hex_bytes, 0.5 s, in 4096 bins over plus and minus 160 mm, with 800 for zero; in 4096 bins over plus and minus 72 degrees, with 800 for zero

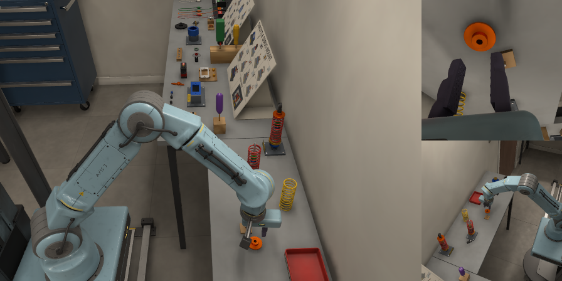R 105 853 556, 0 100 0, -100 0 7, 32. Camera 918, -1 67 74, 100 1 0

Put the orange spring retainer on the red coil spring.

80D7FD85E8008008008F3
